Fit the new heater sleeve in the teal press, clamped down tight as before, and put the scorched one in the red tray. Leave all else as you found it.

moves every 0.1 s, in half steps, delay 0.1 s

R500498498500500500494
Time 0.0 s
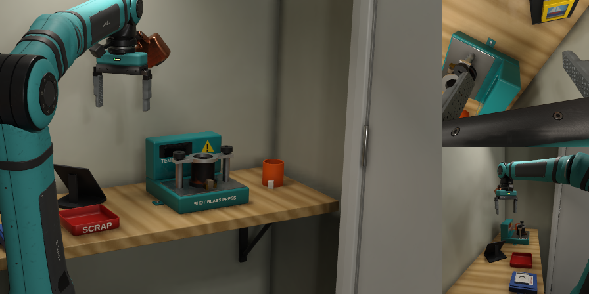C514 R446589673500600500406501533110

R508500498500504500500
R518504497500512500488
R538512495500522500500
R556518494500532500487
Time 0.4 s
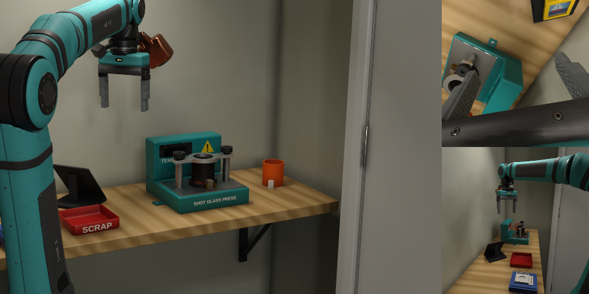C514 R448590673500600500407500537092

R572522493500540500500
R580524491500544500487
R582524491500546500500
R582524491500546500488
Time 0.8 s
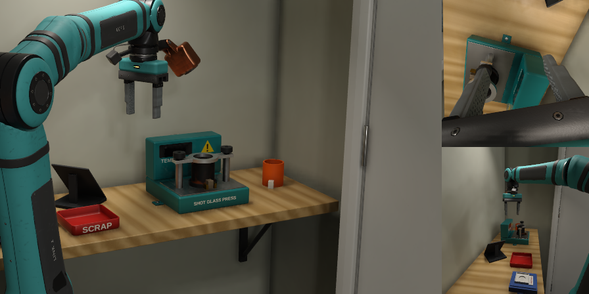C514 R460594672500600500418500557066

R582524491500544498500
R578524491500542498495
R566520492500536498500
R550516494500528498500
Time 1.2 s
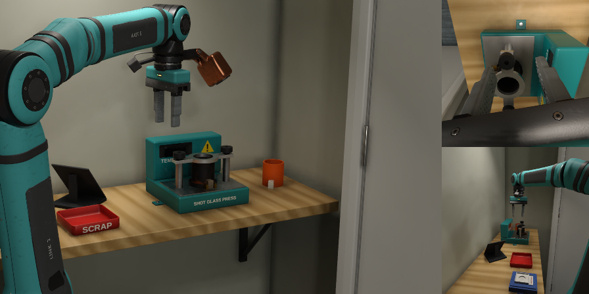C514 R474598671499600500436500577049

R530508495500518498500
R514502497
hold
hold
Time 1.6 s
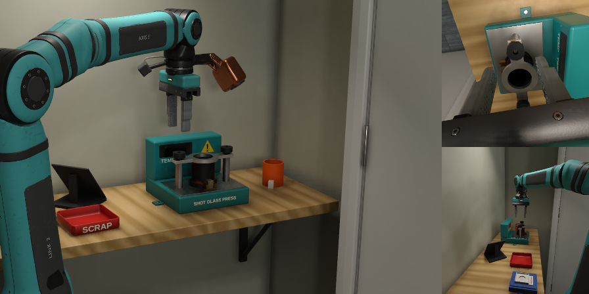C514 R479600670500600500444500583049

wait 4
R498496496
hold
hold
hold
R498500498500502500500
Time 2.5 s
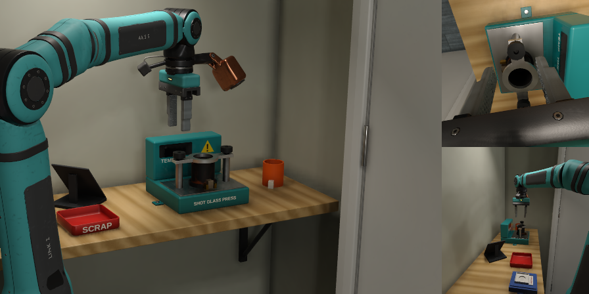C514 R479600670500600500444500583049

R500516498500508500500
R500532496500516500500
R504550496500526500500
R504556498500536500497
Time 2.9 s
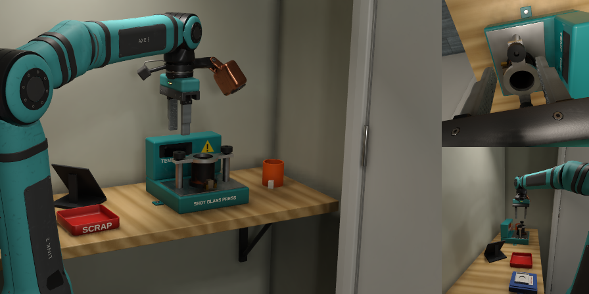C514 R479603670500600500449500586049

R502544502500544500500
R498528504500546500500
R496526504502542500500
R496534500500536500496
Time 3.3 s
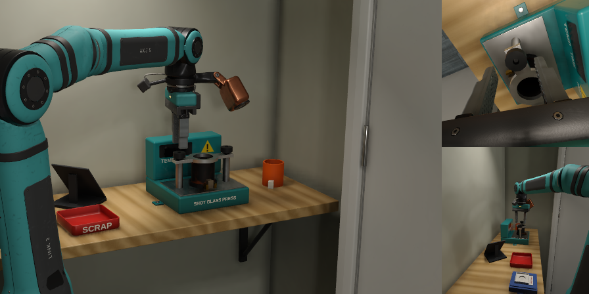C514 R480611671500600500472500596046

R496540498500528500500
R498534498500522500500
R498520498
hold
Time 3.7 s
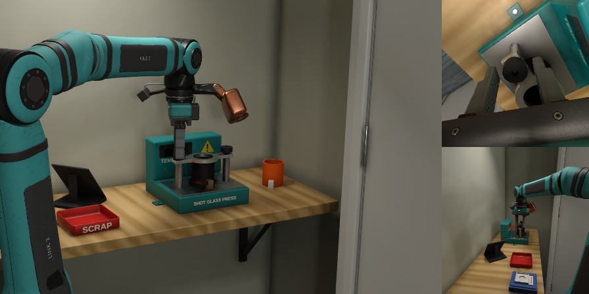C514 R479617671500600500489500599042

hold
R500498498500500500474
hold
hold
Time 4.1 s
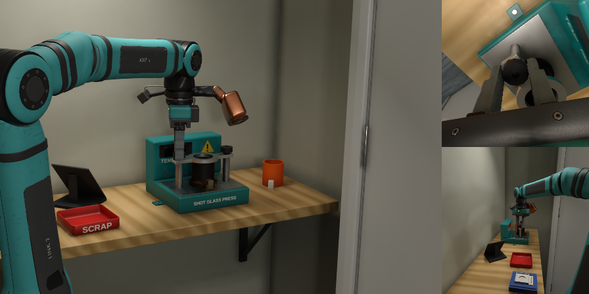C514 R479618671500600500490500599027

hold
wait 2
R500498498500456500500
R500498498500414500500
R500498498500380500500
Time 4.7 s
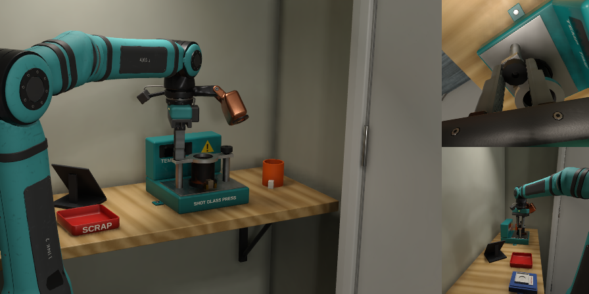C514 R479618671500600500478500598027

R500498498502372498500
R500498498502368498500
R500498498502368498500
R500498500502370500500
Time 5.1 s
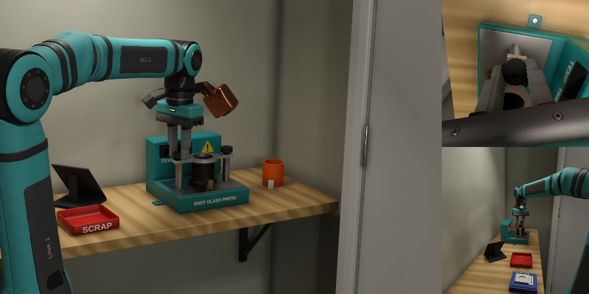C514 R479618671500600500417500556027

R500498500502370500500
R500498500502370500500
R500498500504368500500
R498498500504370500500
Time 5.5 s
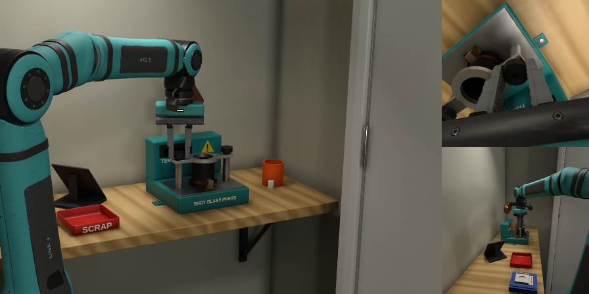C514 R479618671500600499402500481027

R498498500504370500500
R498498500502370500500
R498498498502368500500
R498498498502368500500
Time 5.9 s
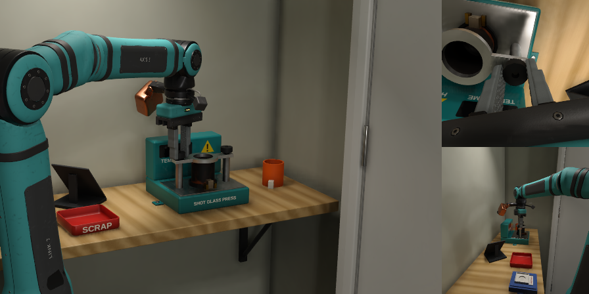C514 R479618671500600499444500417027

R498498498502370500500
R498498498502370502500
R498498498502370502500
R498498498502370502500
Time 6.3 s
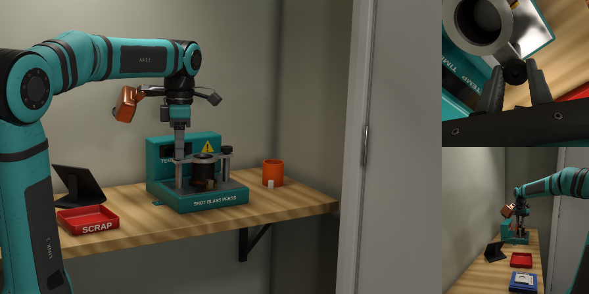C514 R479618671500600499518499402027

R498498498502376500500
R498498498502412502500
R498498498502458502512
R498498498502526502500
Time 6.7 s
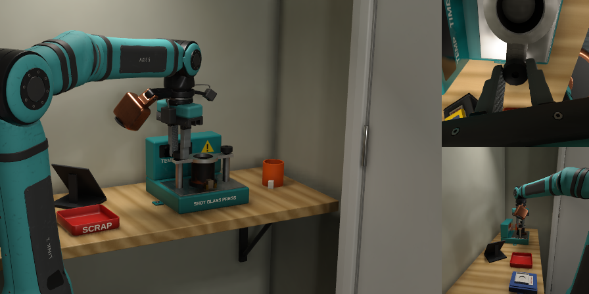C514 R479618671500600500574499433027

R498498498502582502500
R500498498500616500500
R500498500500628500500
R500498500500630500500
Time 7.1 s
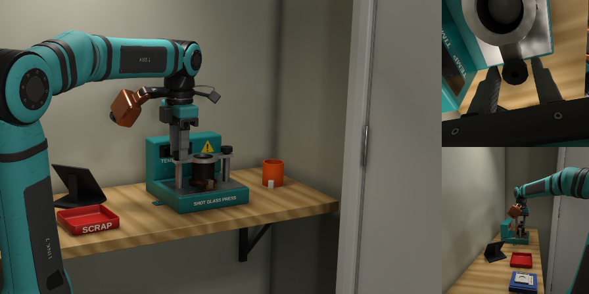C514 R479618671500600500538500407039

R498498498500632502500
R498498498500632502500
R498498498500630500500
R500498498500630500500
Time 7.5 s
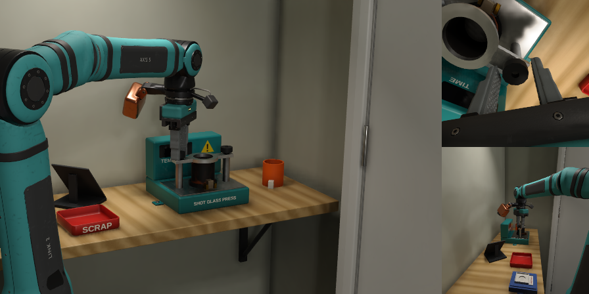C514 R479618671499600500461499408039

R500498498500630500500
R500498498500630500500
R498498498500630500500
R498498498500630500500
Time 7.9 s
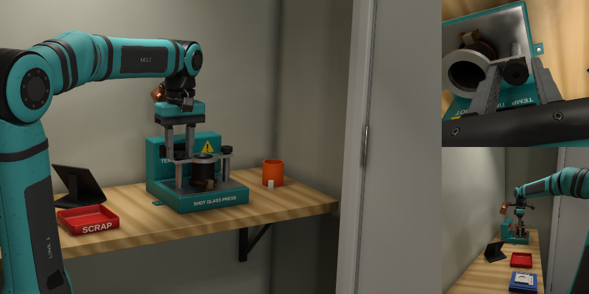C514 R479618671499600500408499462039

R498498498500632500500
R498498498500632500500
R500498498500630500500
R500498498500630498500
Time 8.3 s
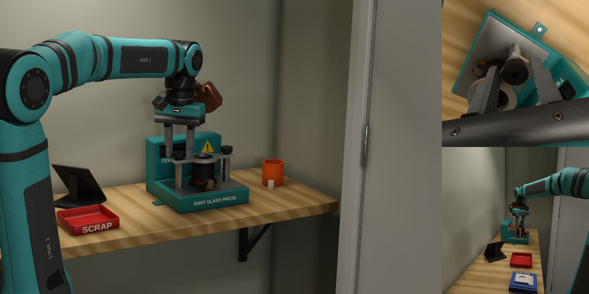C514 R479618671499600500408499538039

R500498498498630500500
R498498500498630500500
R498498500498630500500
R498498498498630500500
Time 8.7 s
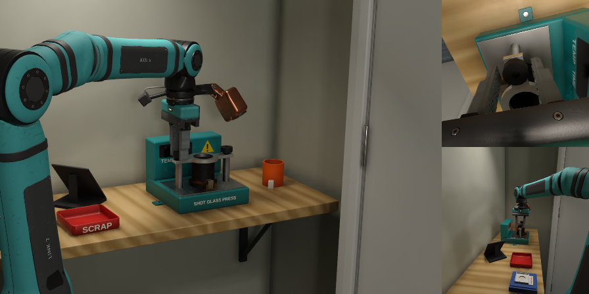C514 R479618671499600500461499592039

R498498498500630500500
R500498498500632500500
R500498498500632500500
R500498498498630502500
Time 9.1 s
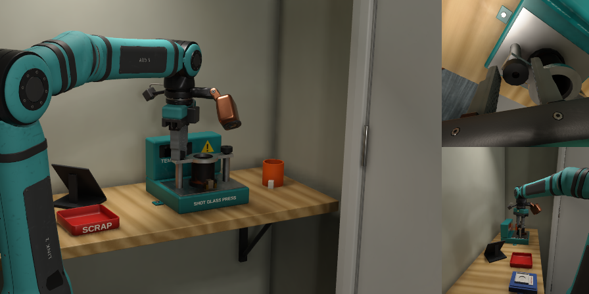C514 R479618671500600501537499593039

R498498498498630502500
R498498500498630502500
R498498500498630500500
R500498498500630500500
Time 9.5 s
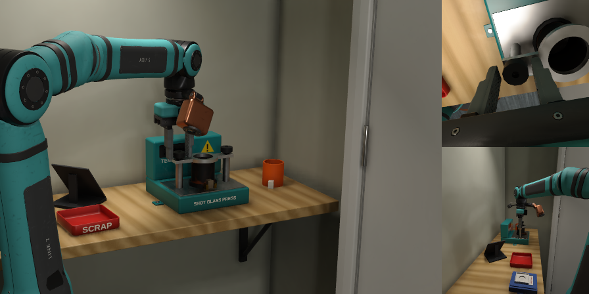C514 R479618671500600500592500540039

R500498498500624502500
R500498498500588502500
R500498498500546502500
hold
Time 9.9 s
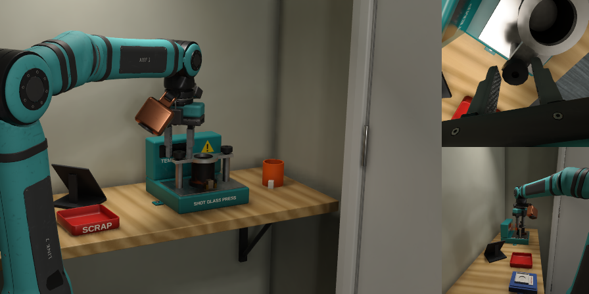C514 R479618671500600500597500476039

hold
hold
hold
R498498500500454500478
R498498498500406500500
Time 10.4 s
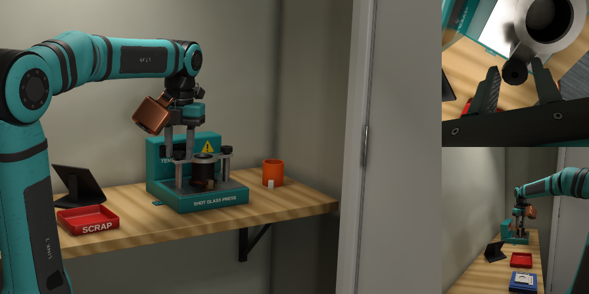C514 R479618671500600500596500473039

R498498498500372498500
R498498498502362498500
R498498498502360498500
R500498498502360498500
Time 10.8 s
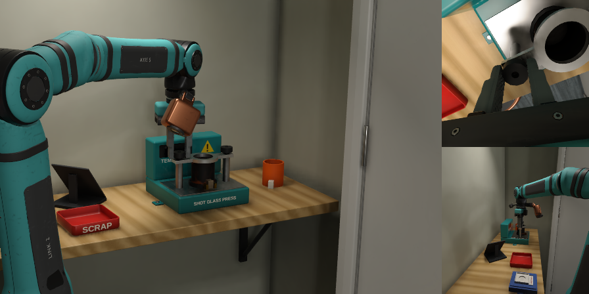C514 R479618671499600500594501535028

R500498498502360498500
R500498498502360498500
R498498498502360498500
R498498498502360498500
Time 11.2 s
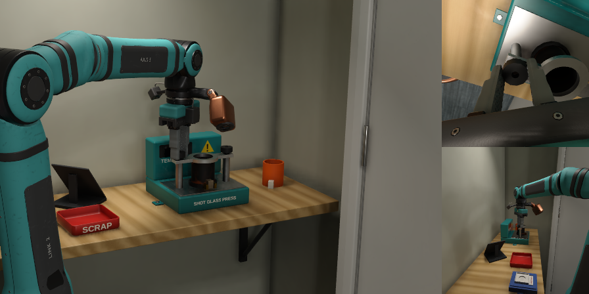C514 R479618671499600499537501593028

R498498498504360500500
R498498498504360500500
R498498498504360500500
R498498498504360500500
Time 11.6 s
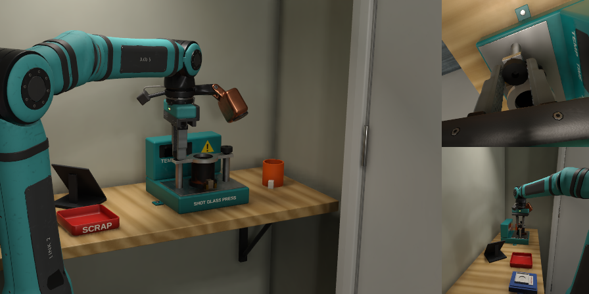C514 R479618671500600499456501590028

R498498498502360500500
R498496498502360502500
R498498498502360502500
R498498498502360502500
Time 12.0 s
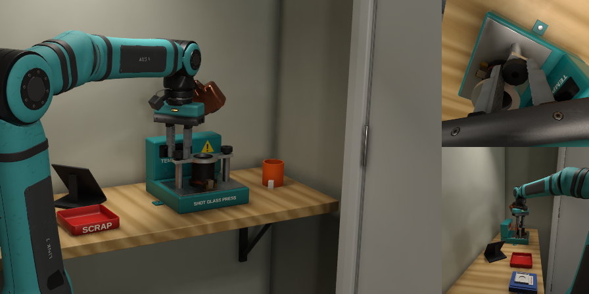C514 R479618671501600499404501527028

R498498498502360502500
R498498498502360502500
R500498498500360502500
R500498498500360500500
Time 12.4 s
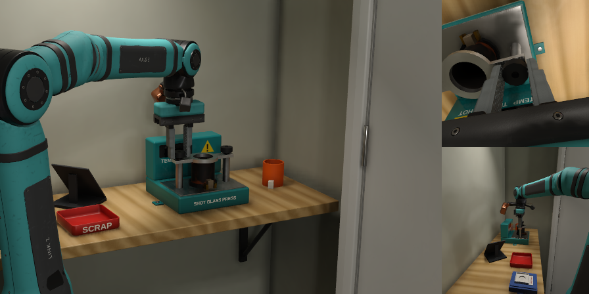C514 R479618671501600500415501447028

R500498498500362500500
R498498498500362500500
R498498498500360500500
R498498498500360500500
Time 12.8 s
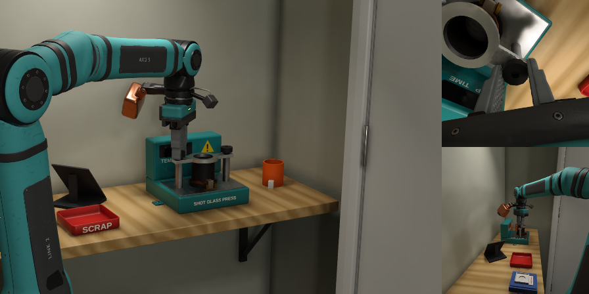C514 R479618671500600500482500402028

R500496498500360500500
R500496498500368500500
R500498498500404500500
R500498498500456500510
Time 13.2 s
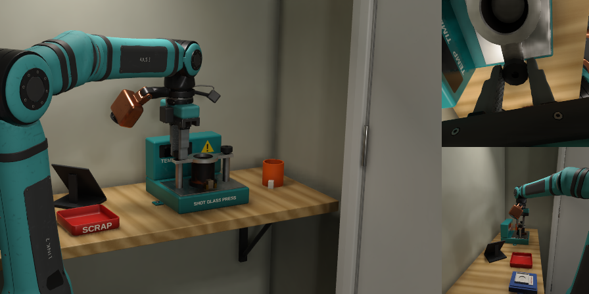C514 R479618671500600500560500420028

R498498498500526500500
R498498498500582500500
R498498498500616500500
R500498498500628500500
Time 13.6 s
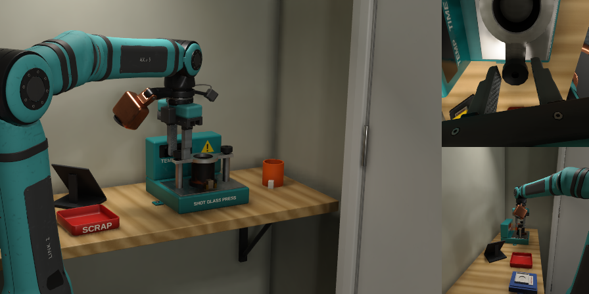C514 R479618671500600500562500421038

R500498498500630500500
R500498498500630500500
R498496498500630500500
R498496498500630500500
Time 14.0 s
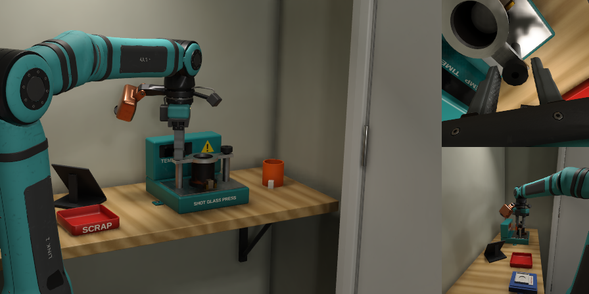C514 R479618671500600500490500401038

R498498498502632500500
R500498498502632500500
R500498498500632500500
R500498500500630500500
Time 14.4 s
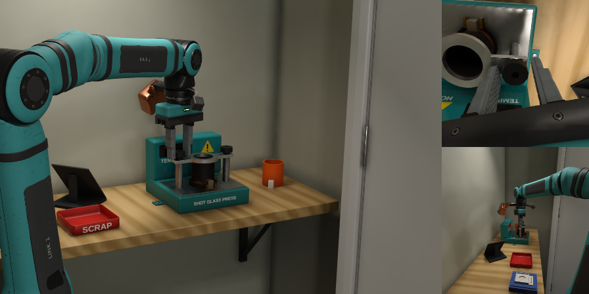C514 R479618671500600500422500437038

R498498500500630500500
R498498498500630500500
R498498498500630500500
R500498498500630500500
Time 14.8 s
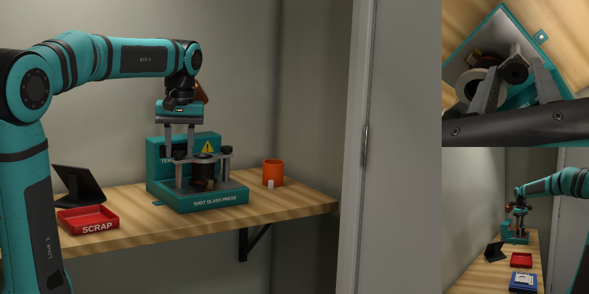C514 R479617671500600500400500510038

R500498498500630500500
R498498498498630500500
R498498498498630500500
R498498500498630500500
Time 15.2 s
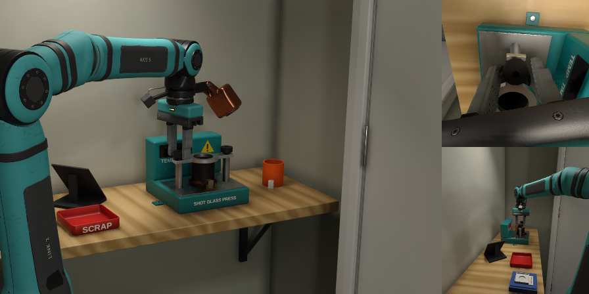C514 R479618671499600500436499577038

R500498498498630500500
R500498498500632500500
R500498498500632500500
R498498498498630500500
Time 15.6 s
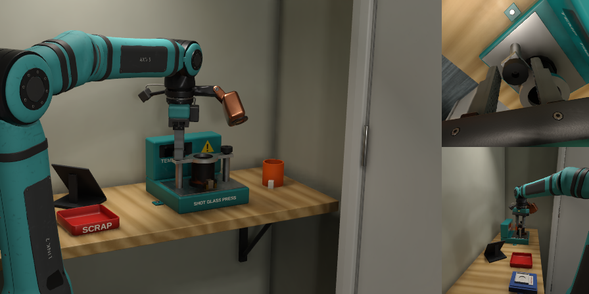C514 R479618671500600500509500600038

R498498500498630500500
R498498500498630502500
R498498498500630502500
R500498498500630502500
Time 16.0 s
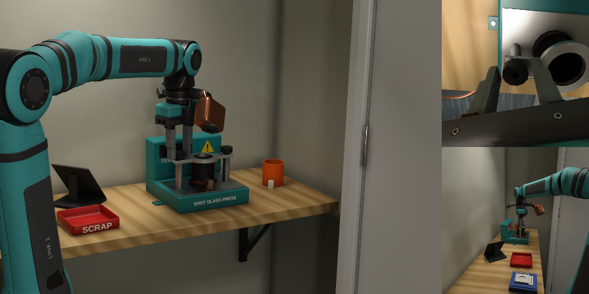C514 R479618671500600500576500565038

R500498498500630500500
R500498498498624500500
R498498498500588500500
R498498498500546502500
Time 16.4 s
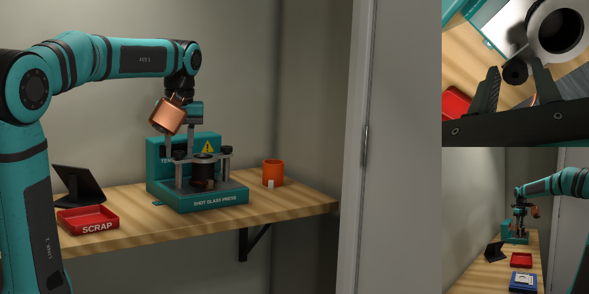C514 R479618671500600500600500493038

hold
hold
hold
hold
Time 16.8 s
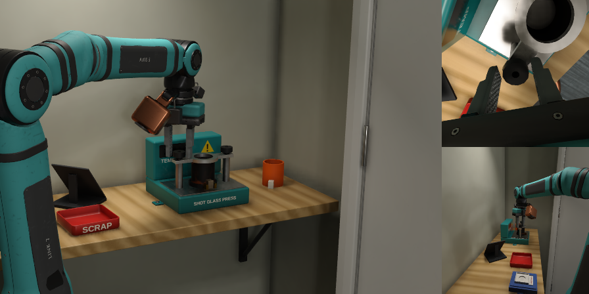C514 R479618671500600500596500473038

R500498498500454500478
R500498498500408498500
R500498498500372498500
R498498498500362498500
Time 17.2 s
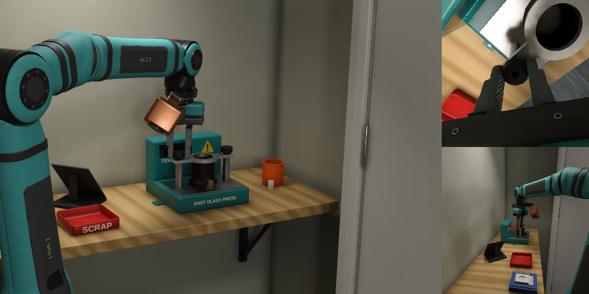C514 R479618671500600500600500504028

R498498498502360498500
R498498498502360498500
R498498498502360498500
R498498498502360498500
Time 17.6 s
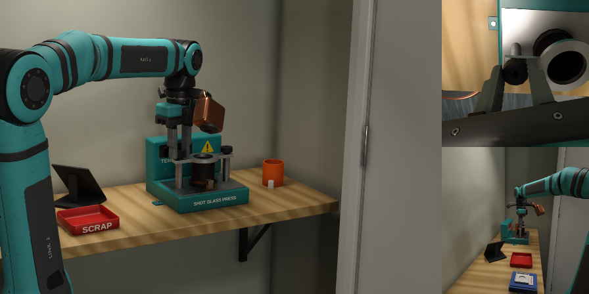C514 R479618671499600499564501577028

R498498498502360498500
R498498498502360500500
R498498498502360500500
R498498498502360500500
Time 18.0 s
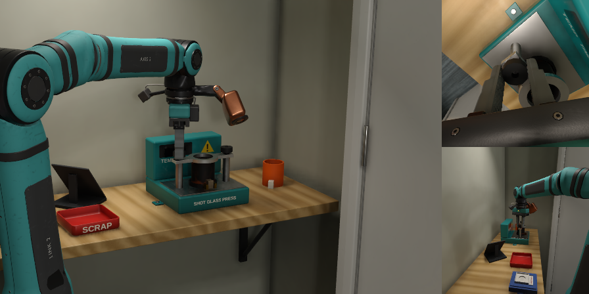C514 R479617671500600499486501599028

R498498498502360500500
R498498498502360500500
R498498498502360500500
R498498498502360502500
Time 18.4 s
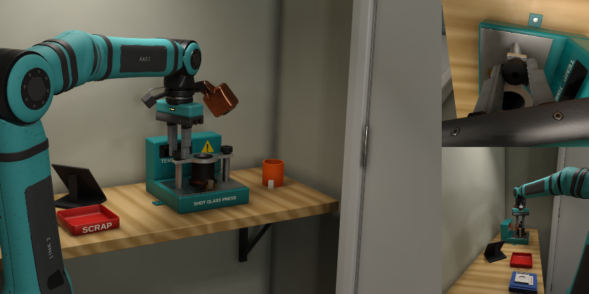C514 R479617671501600499417501556028

R498498498502360502500
R498498498502360502500
R498498498502360502500
R498498498500360502500
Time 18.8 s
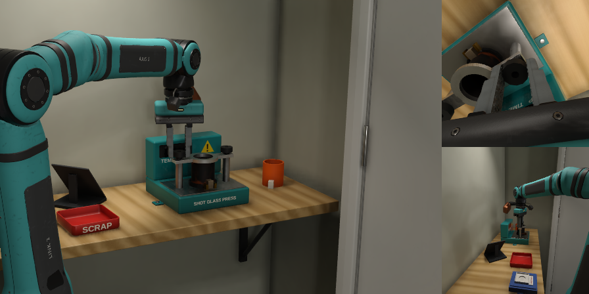C514 R479617671501600500403501476028

R498498498500360502500
R500498498500360502500
R500498498500360500500
R500498498500360500500
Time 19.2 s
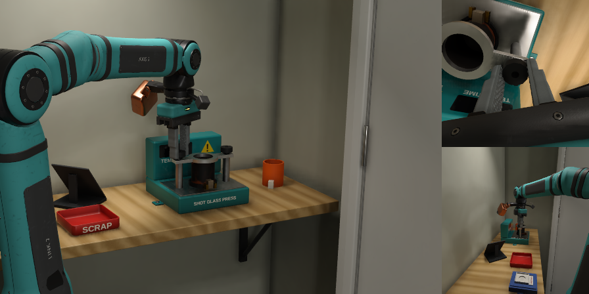C514 R479617671501600500453501412028

R500498498500360500500
R500498498500360500500
R500498498500360500500
R500498498500368500500
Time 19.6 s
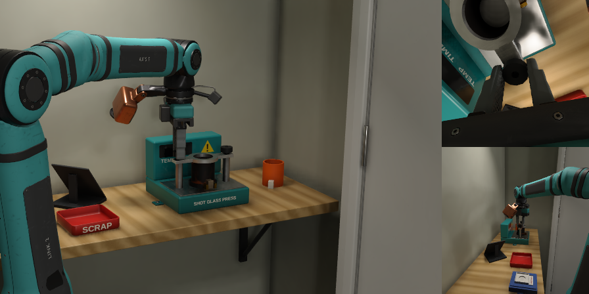C514 R479617671500600501534500406028

R500498498500406500500
R500498498500456500511
R500498498500526500500
R498498498500580500500
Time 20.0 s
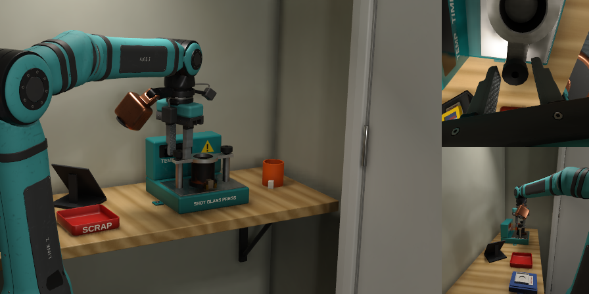C514 R479617671500600500575500434039

R498496498500616500500
R498496498500628500500
R500498498500632500500
R500498498500632500500
